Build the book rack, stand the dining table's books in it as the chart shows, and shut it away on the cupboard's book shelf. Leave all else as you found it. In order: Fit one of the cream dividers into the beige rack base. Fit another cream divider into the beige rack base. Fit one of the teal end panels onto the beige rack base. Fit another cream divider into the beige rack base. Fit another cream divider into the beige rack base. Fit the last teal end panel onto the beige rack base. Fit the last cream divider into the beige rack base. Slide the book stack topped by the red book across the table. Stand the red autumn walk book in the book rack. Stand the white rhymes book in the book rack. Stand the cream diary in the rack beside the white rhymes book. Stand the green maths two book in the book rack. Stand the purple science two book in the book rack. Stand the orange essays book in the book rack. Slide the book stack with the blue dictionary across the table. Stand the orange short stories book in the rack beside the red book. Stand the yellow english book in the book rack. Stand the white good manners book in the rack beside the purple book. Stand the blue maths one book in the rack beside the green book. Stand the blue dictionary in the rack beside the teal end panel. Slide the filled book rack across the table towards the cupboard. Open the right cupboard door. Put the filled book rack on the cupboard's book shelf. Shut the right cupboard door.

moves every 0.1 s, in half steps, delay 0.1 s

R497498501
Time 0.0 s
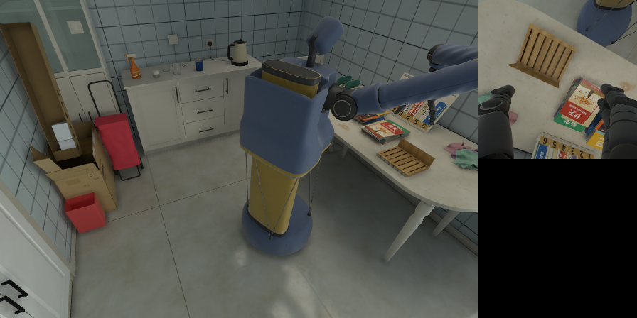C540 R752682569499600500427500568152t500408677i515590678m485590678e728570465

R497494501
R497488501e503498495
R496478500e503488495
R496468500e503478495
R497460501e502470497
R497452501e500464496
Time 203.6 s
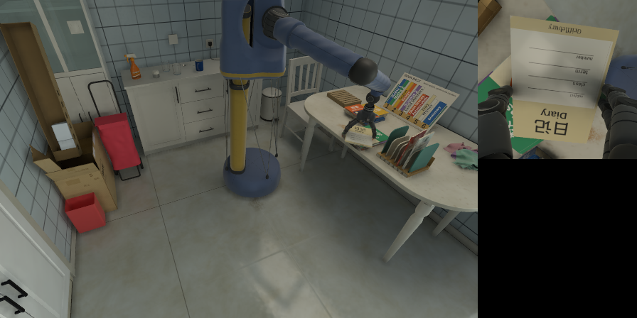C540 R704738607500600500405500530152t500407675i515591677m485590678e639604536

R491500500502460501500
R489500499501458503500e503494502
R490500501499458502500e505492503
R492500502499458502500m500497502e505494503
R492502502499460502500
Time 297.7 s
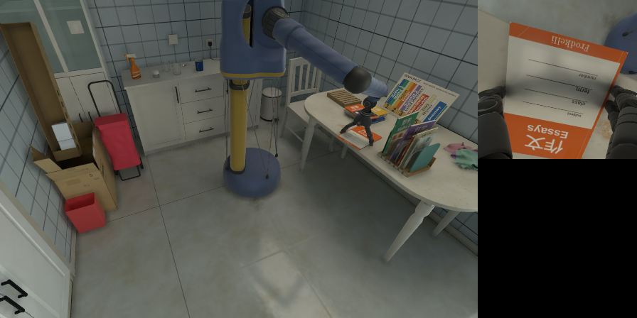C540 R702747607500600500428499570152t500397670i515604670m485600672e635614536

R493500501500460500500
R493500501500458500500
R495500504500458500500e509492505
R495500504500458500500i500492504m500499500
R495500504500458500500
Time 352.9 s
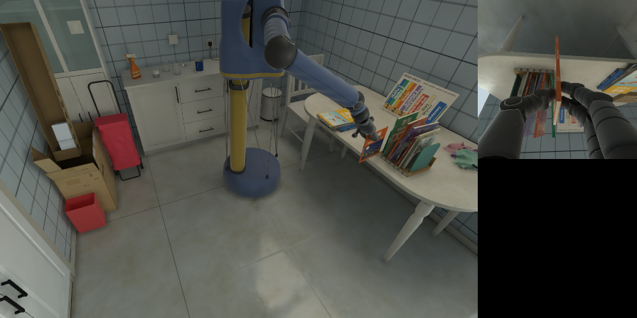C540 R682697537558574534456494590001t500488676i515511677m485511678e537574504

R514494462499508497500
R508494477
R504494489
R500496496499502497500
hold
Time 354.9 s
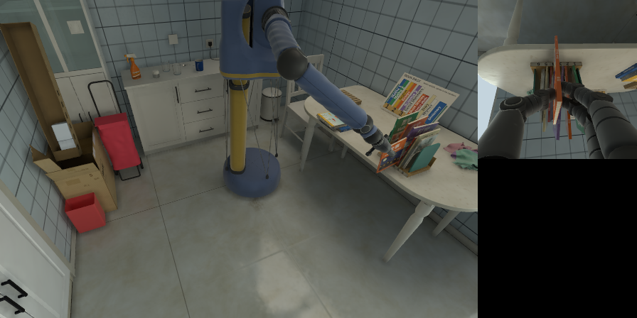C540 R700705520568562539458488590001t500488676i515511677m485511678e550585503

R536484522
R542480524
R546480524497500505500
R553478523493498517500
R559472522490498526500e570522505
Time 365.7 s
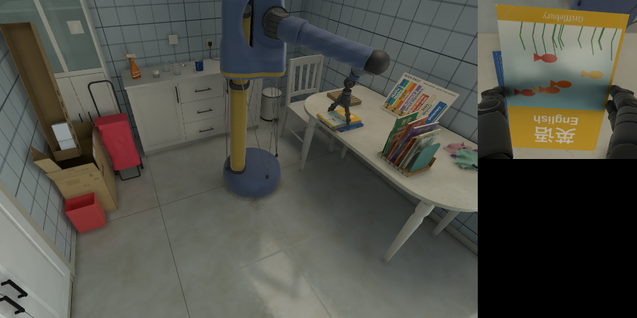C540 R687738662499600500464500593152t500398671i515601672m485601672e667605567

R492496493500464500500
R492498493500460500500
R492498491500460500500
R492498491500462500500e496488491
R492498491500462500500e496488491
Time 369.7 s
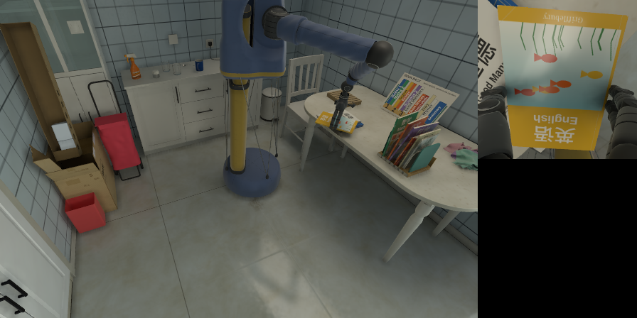C540 R677737645500600500451500413152t500398671i515601672m485601672e661592556

R492500493499464502500
R494500494500472500500
R493498496500480500500
R495498497498486499500
R497500501497490501500
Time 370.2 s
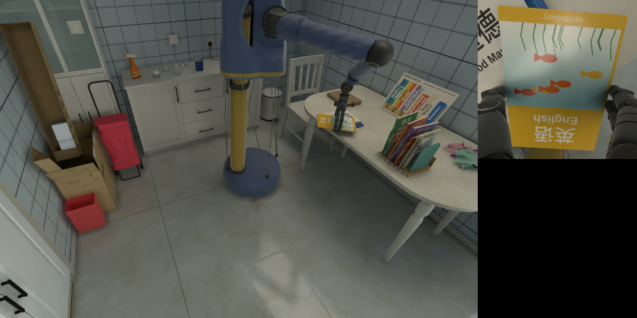C540 R676737643501600500477500403152t500398671i515601672m485601672e660590555

hold
hold
R497500501
hold
hold
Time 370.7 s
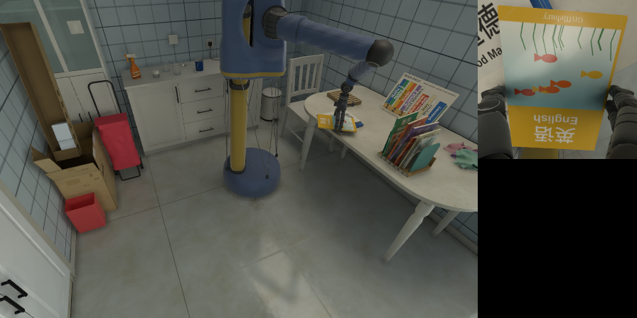C540 R676737643500600500481500402152t500398671i515601672m485601672e660590555

Rt500506503i500497502m500497502
Rt500502501i500499501m500499501
Rt500499499i500501499m500501499
Rt500498498i500502498m500502498
Rt500497498i500503497m500503497
Rt500496497i500505496m500505496
Rt500488490i500511492m500511492
Rt500488490i500509494m500509494
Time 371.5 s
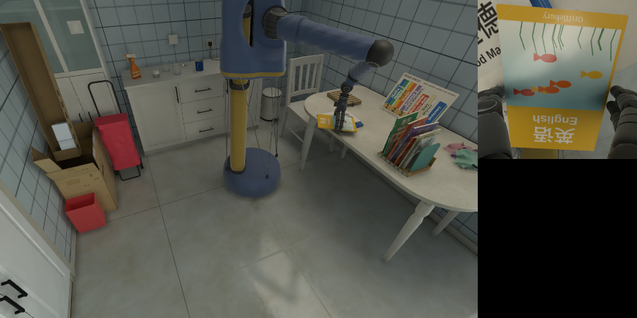C540 R676738643500600500481500402152t500394668i515604669m485604669e660590555

Rt500494495i500505496
hold
R496490503501500498500t500506505i500497502m500497502
R490458501504500497500t500514510i500489508m500489507
R483430497505502496500t500513510i500489508m500490507e470460460
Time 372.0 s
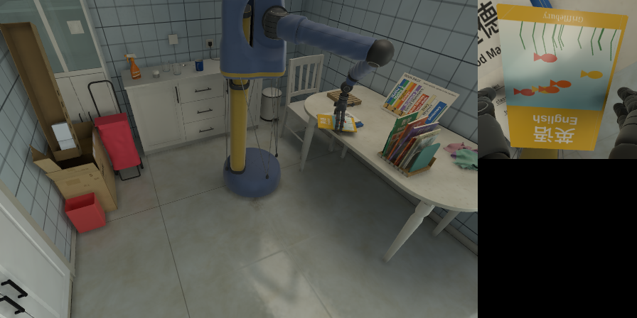C540 R676738643500600499481499402152t500385661i515612663m485613664e660590555

R469438494513508489500t500512508i500487509m500487509e438474435
R455464491521514482500t500511507i500488508m500489508e403500407
R445480487526516478500t500511505i500488506m500488507e375524388
R443488486526516478500t500509503i500487503m500487504e361536387
R444490489526516478500t500507502i500488502m500486502e352538396
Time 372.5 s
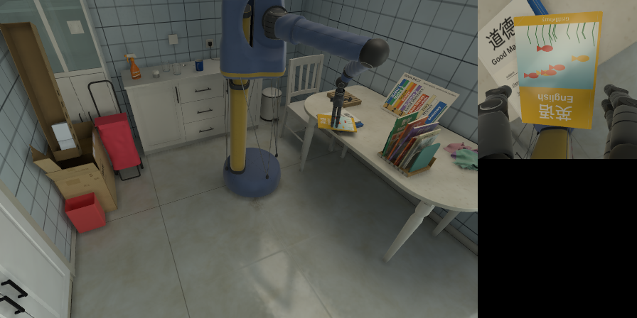C540 R667726641512598513474516405152t500406675i515593676m485595676e642586537

R446488490526516478500t500503501i500487501m500489501e350526408
R443488491526516478500t500502500i500488500m500488500e340526417
R443488491526516478500t500507500i500489500m500489500
R442488488528516479500t500511500i500489500m500489500
R441490487529516477500t500511500i500489500m500489500
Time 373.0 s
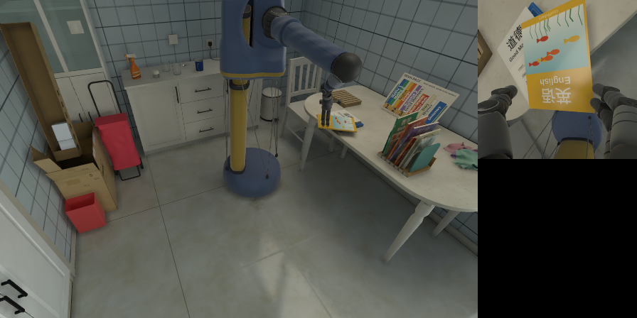C540 R654722639533589531466542416136t500415677i515573678m485573678e606594515

R441490487528516475500t500509500i500489500m500489500
R441490487528516475500t500508500i500489500m500489500
R450490488524514477500t500509500i500489500m500489500
R459492488520512481500t500509500i500488500m500489500
R469496494515510486500t500510500i500488500m500489500
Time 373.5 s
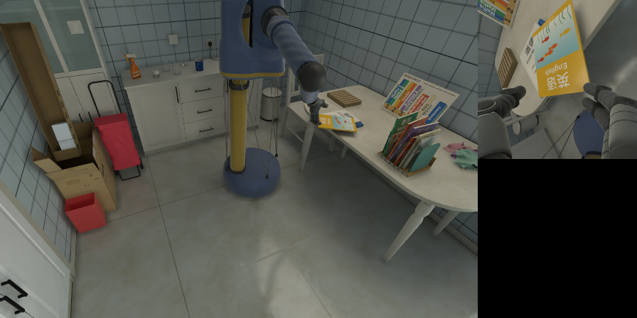C540 R640719636553572544466566433103t500431677i515556678m485557678e572599505

R477498496510506490500t500510500i500488500m500488500
R485498498507504492500t500510500i500488500m500488500
R489498499t500510500i500488500m500488500
Rt500510500i500488500m500488500
Rt500511500i500494500m500489500
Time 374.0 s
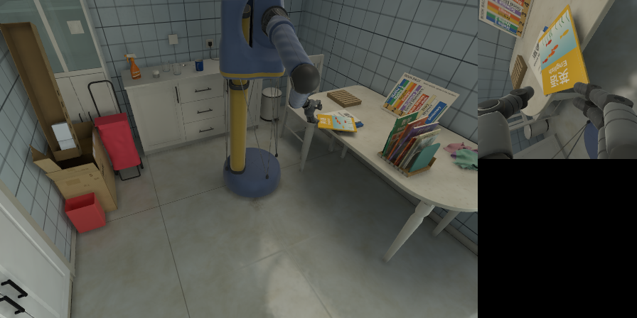C540 R636718634561564547468574441069t500447677i515537678m485539678e567601505

Rt500512500i500494500m500494500
Rt500512500m500496500
Rt500513500
R498500503501502498500t500503499i500497499m500496499
R494512503510506490500t500509497i500492498m500492498e504526505
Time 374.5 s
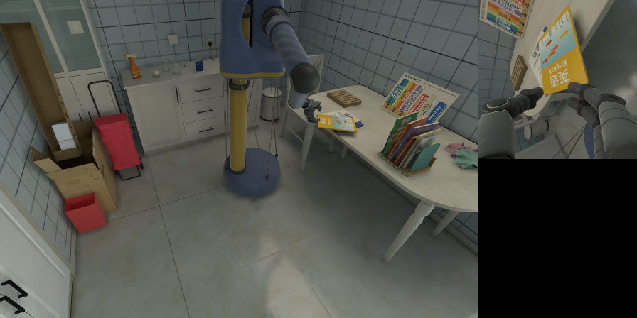C540 R636718634561564547468574441041t500465677i515528678m485528678e566601505

R489524503520512484500t500504500i500501500m500501500
R486532501525516480500i500502501m500503501
R488532500524518477500t500500501i500504501m500504501
R487532502523518476500
R487530502524518477500
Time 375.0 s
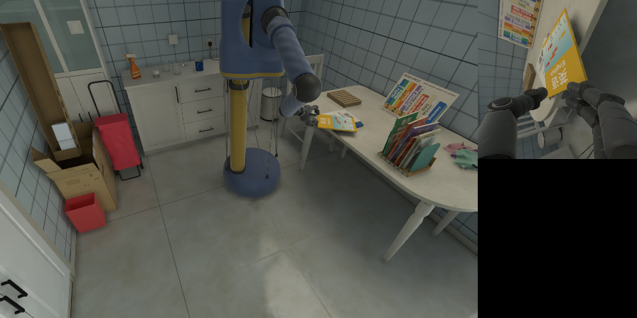C540 R634724634573547549473586458034t500471677i515527678m485527678e573615508

R486530504524520477500
R488530505524520477500
R493530505524518477500
R501528507524518477500
R515530513523518479500e482608556
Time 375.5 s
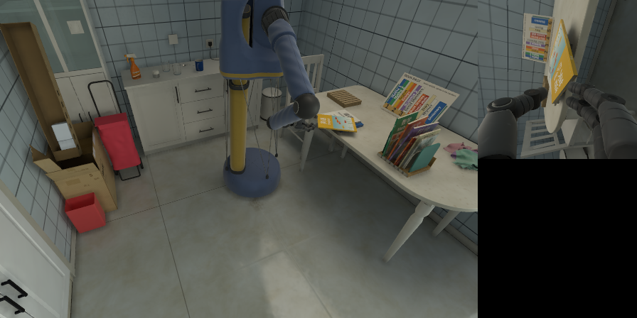C540 R632732634587521544486597482035t500471677i515528678m485528678e578642519

R530534519521518480500e464602556
R542530519516514484500e461580545
R548518520510510490500e472552530
R551508520e480528516
R551502520e483512506
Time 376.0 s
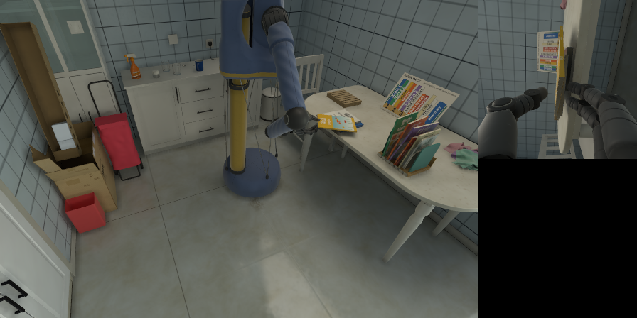C540 R641739638594500535500600499035t500471677i515528678m485528678e572664531

R536498513e488504500
R515496506
R501496503
Rt500501500i500499500m500499500
Rt500505500i500495500m500495500
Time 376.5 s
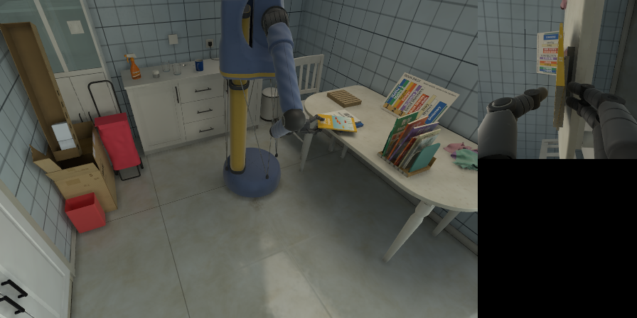C540 R648739640594500534500600500035t500471677i515528678m485528678e570666532

hold
Rt500505500i500495500m500494500
Rt500505500i500495500m500494500
Rt500505500i500495500m500494500
Rt500505500i500495500m500494500
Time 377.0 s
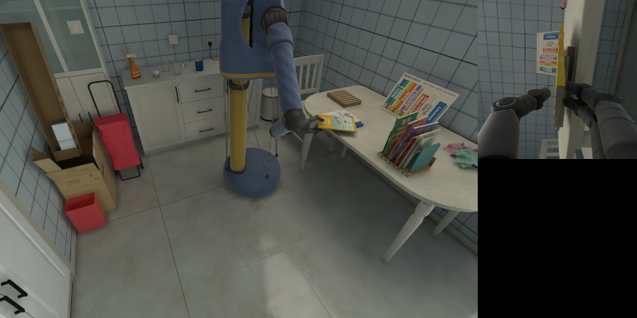C540 R648739640594500534500600500023t500476677i515523678m485522678e570666532

Rt500505500i500495500m500494500
Rt500505500i500495500m500494500
Rt500505500i500495500m500494500
Rt500505500i500494500m500499499
Rt500501500i500499500m500497499
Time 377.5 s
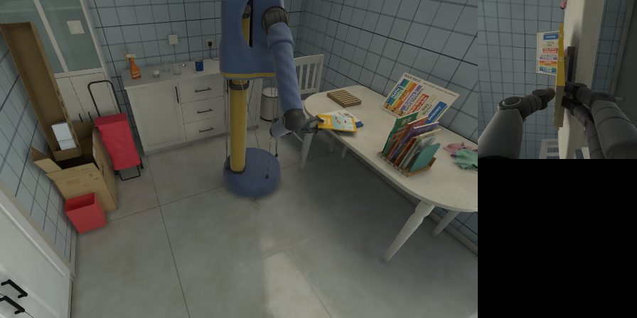C540 R648739640594500534500600499007t500485677i515515678m485514679e570666532

Rt500509496i500493497m500490496
Rt500516491i500486493m500484493
Rt500521489i500483492m500481492
hold
Ri500483493
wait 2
R502466501506500515500e477462471
R507432499508500530500e471420442
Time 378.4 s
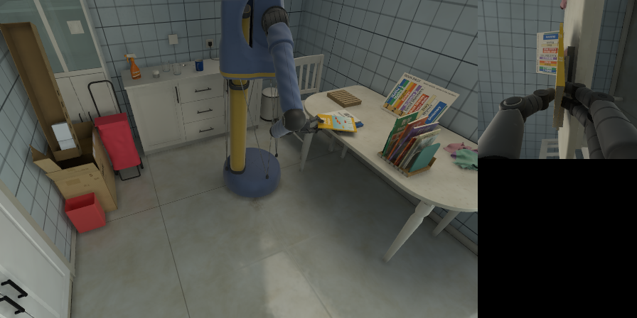C540 R648739640594500534500600499003t500487676i515513678m485512678e570666532

R511414497507500536500
R514414499507500536500
R522416498509500537500
R527418497509498537500
R531420494509498537500
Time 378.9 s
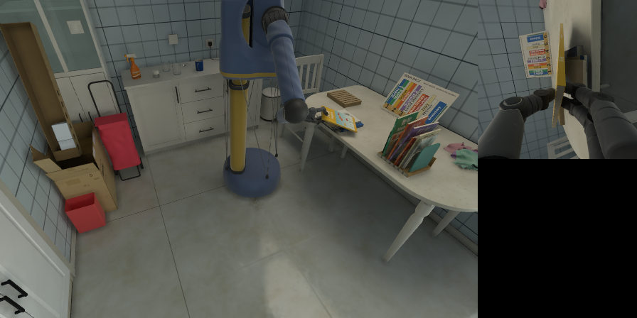C540 R652721640590526534470595507003t500487676i515513678m485512678e567644518

R533424494508498534500
R536430493509498533500
R537436491507498532500
R537442491506500531500
R539448492507500529500
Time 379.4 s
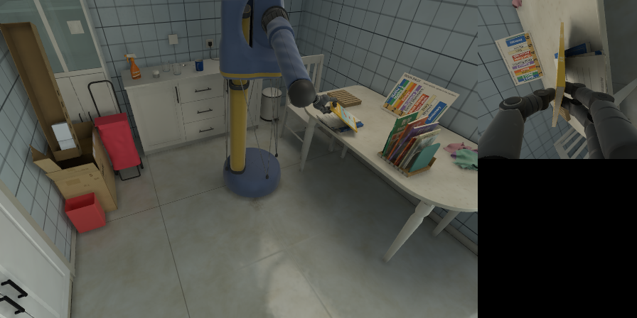C540 R661704638578550538442580513003t500487676i515513678m485512678e567616508

R542452491507498529500
R544456488507498529500
R546456487507500529500
R551458487506500531500
R557456489506500533500
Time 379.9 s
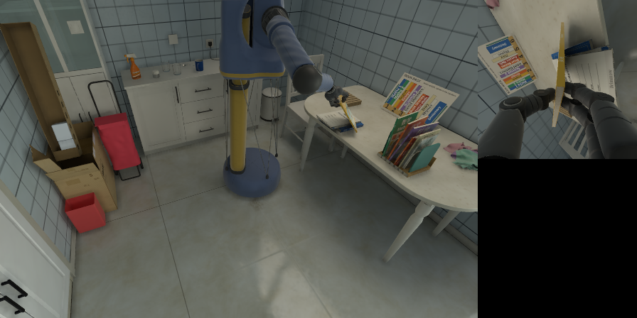C540 R671693636563566541424563517003t500487676i515513678m485512678e570601505

R565458486507500536500
R571458485506500538500
R572460486506500538500
R574460487508500539500
R568462485509502537500
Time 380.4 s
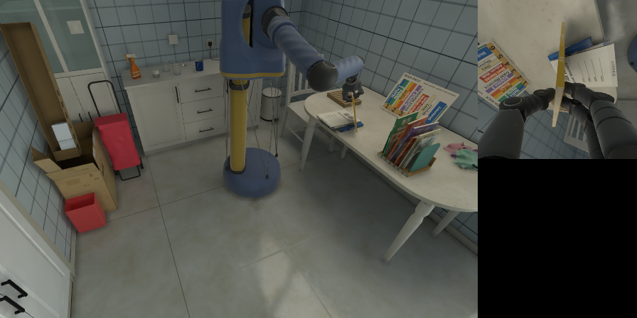C540 R687684632540580546408535519003t500487676i515513678m485512678e587599509

R542466482508508530500
R508472477511516522500
R466480471511526513500
R436486466512532507500
R423490466512536502500
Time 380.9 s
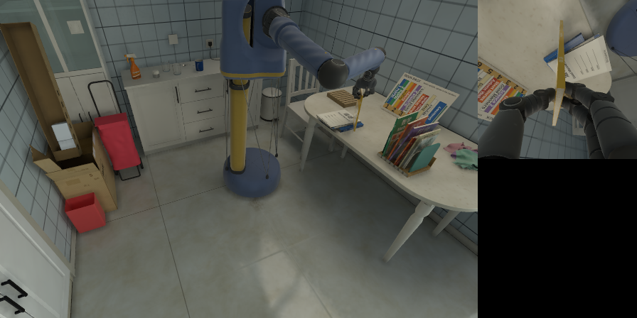C540 R694678626525583550406509531003t500487676i515513678m485512678e593597510

R427490466512536502500
R437492462511536504500
R447496452511532504500
R456500432510528503500
R467504412506522501500
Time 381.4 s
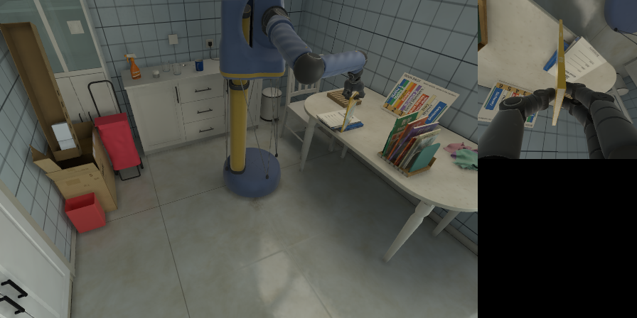C540 R677676615537579548420501560003t500487676i515513678m485512678e565589504

R481506400505518498500
R492510397505516498500
R497510395504516497500
R498510393504516497500e437472506
R498508393503518499500
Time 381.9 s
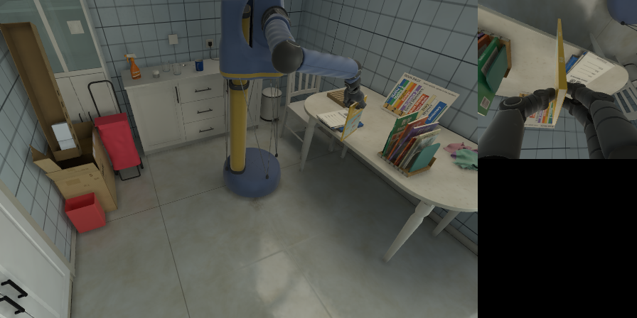C540 R673679589545577544432498573003t500487676i515513678m485512679e543577503

R498508393503518499500
R497510395501516498500
R497508395502516497500
R497508395504518497500
R500508402504518497500
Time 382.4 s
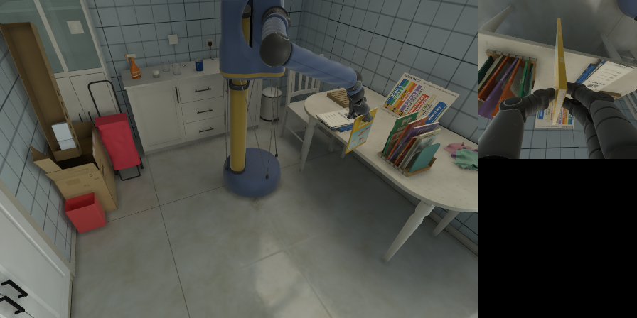C540 R674683560552576539443496582003t500487676i515513678m485512679e532572504

R506504421503520495500
R508502445503520495500
R506500464503516495500e490506501
R504496477502512497500
R502494488502508497500
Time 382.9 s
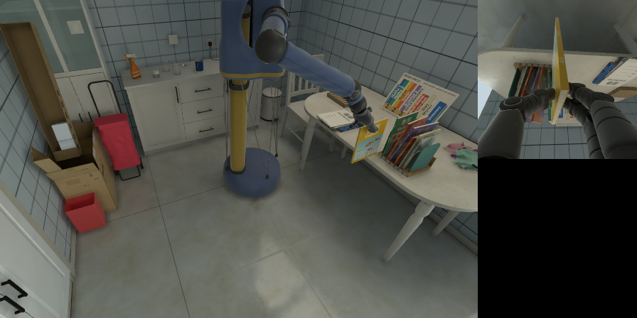C540 R676685541559573533457494590003t500487676i515513678m485513679e527570505

hold
hold
hold
hold
hold
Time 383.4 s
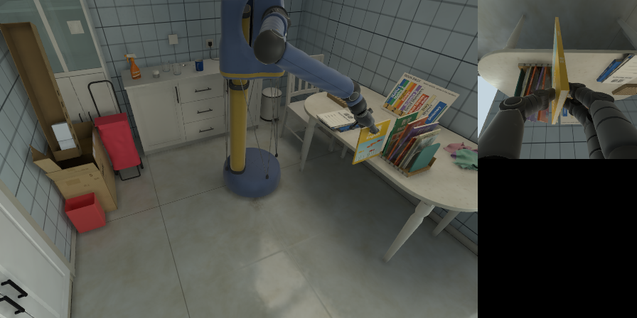C540 R677685539561573531460494592003t500487676i515513678m485513679e527570505

hold
Ri500483492m500481491
hold
hold
R516490493499498502500
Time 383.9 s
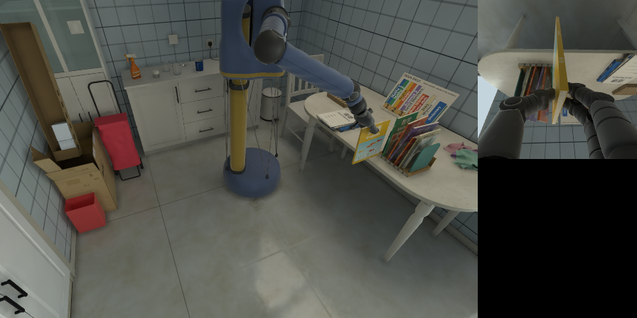C540 R677685539561573531460494592003t500487676i515512678m485513679e527570505

R535488483497496505500
R544488479499494506500
R540488481499496506500
R525488489
R509490496499498502500
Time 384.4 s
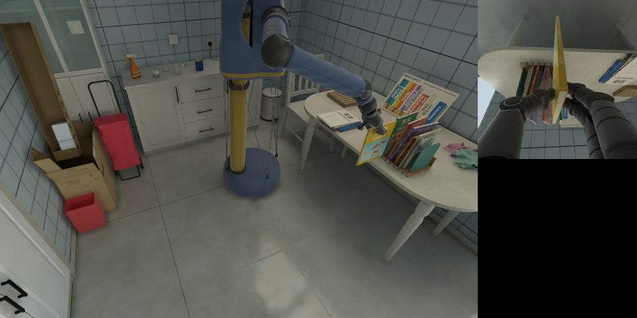C540 R684684536557575533458493590003t500487676i515512678m485512679e535574504

hold
hold
R499496502
hold
hold
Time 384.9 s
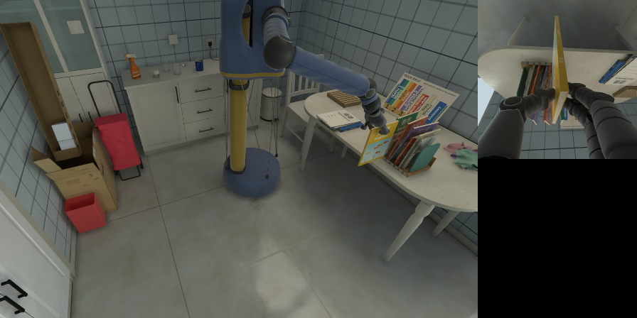C540 R686684534556576533457493590003t500487676i515512678m485512679e536574504

hold
R516494509499502497500
R534494517
R546496521501502498500
R542496519501502498500
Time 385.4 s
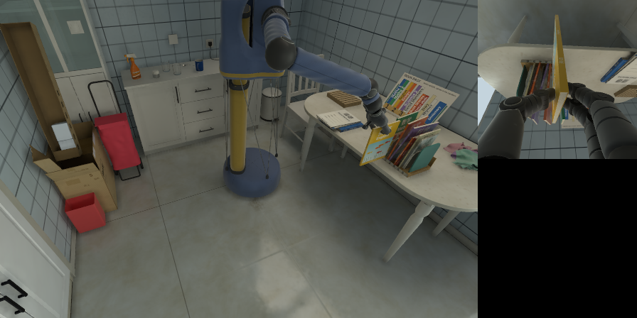C540 R690684536556576532457493590003t500487676i515512678m485512679e539576503

R526496515499506497500
R510492510497508496500
R508492509498506495500
R517492510499502493500
R524496511502500492500
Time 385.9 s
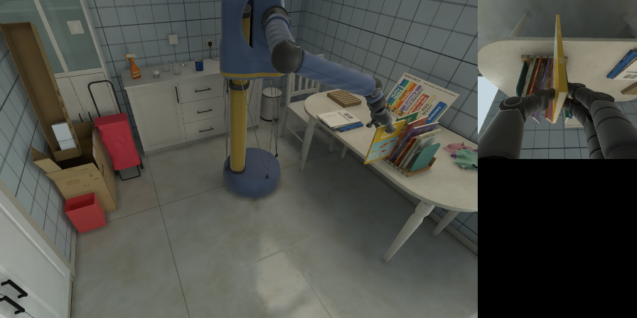C540 R697684539559575529461495592003t500487676i515512677m485512679e544579503

R522496510502500492500
R512496507
R503494506i500484494m500480491
hold
hold
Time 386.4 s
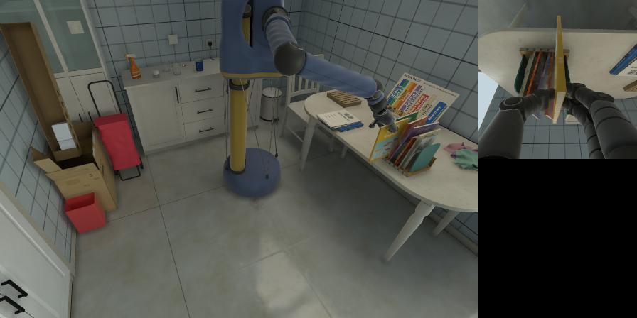C540 R702684541562573530461495592003t500487676i515512678m485512679e547580503

hold
hold
R520494509502496497500
R541494516503494495500
R550496521503496499500
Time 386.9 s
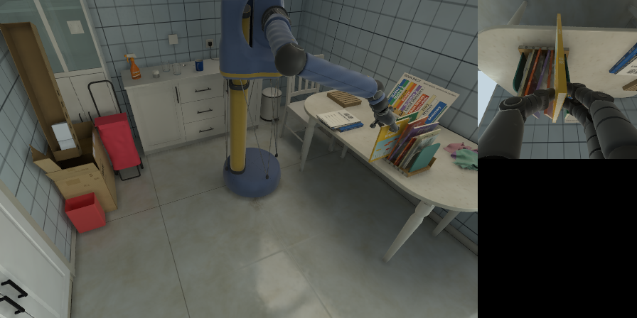C540 R703684541562572531460495591003t500487676i515512678m485512679e548581503

R547496522501498503500
R544494525497500505500
R540494523497500505500
R537496521497500505500
R531502518497500505500
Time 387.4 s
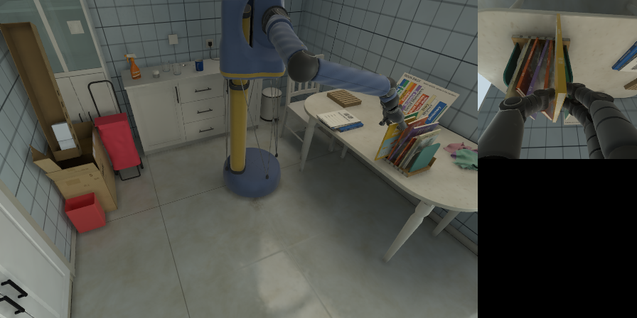C540 R717684547558574533458493590003t500487676i515512678m485512679e561587503

R521504512498500503500
R508508507499500502500
hold
hold
R499500502
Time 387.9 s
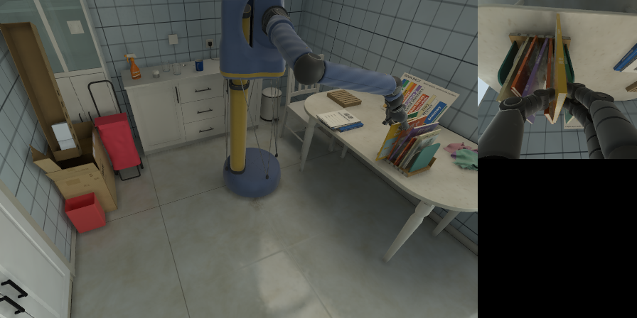C540 R721686549556577532458493590003t500487676i515512678m485512679e568590504

hold
R499502502500500500500t500515494i500488495m500485493
Rt500505498i500496498m500495498
Rt500499500i500501500m500501500
Rt500498500i500502500m500502500
Rt500497500i500503500m500503500
Rt500496500i500504500m500504500
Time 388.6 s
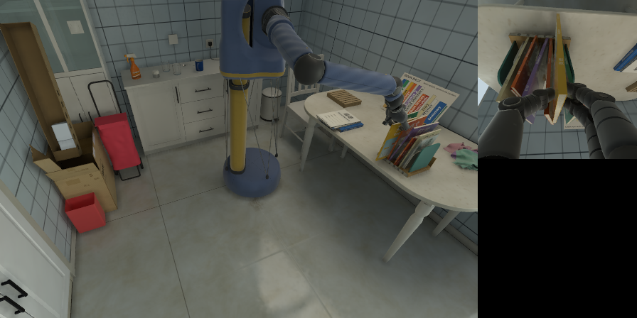C540 R721686549556577532458493590007t500485676i515514678m485514679e568591504

Rt500491500i500508500m500510499
Rt500493500
Rm500506499
Rm500503500
R494496499m500501500
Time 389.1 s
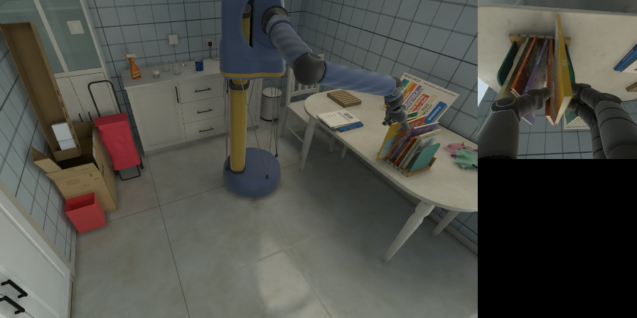C540 R721687549556577532458493590024t500476676i515522678m485523678e568591504

R461498483m500499500
R428500464
R406504454
R412514457t500504500i500496500m500497500
R440548473503502490500i500495500m500496500
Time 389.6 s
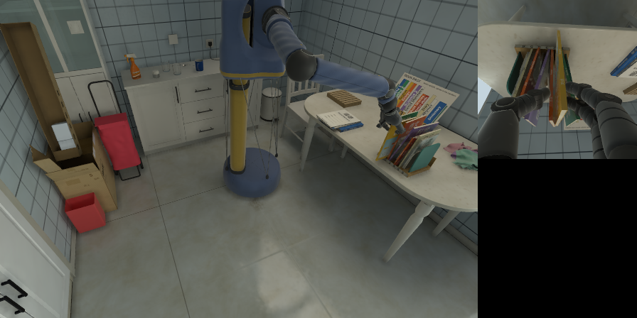C540 R709687542556577532458494590025t500476676i515523678m485523678e557585503

R472582493506504478500t500504500i500495500m500496500
R489602503506504473500t500504500i500495500m500496500
R494604506505504471500t500504500i500495500m500496500
R493604508505506471500t500504500i500495500m500496500
R492604507505506471500t500504500i500495500m500496500
